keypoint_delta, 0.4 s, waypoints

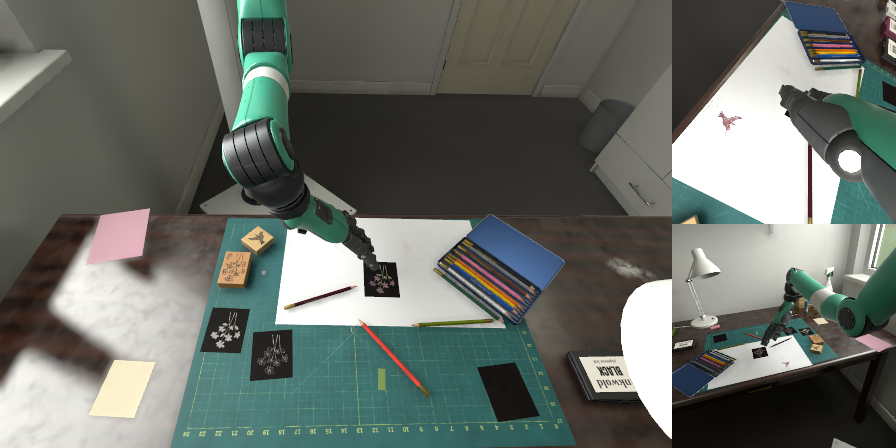R -39 517 369, -31 95 8, 95 31 0, 35, tips 72 128 92, 38 177 119, 6 189 126. Camera 1341, 2 76 65, 100 -3 0

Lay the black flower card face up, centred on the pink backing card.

R522509501494499493503502498m500500500
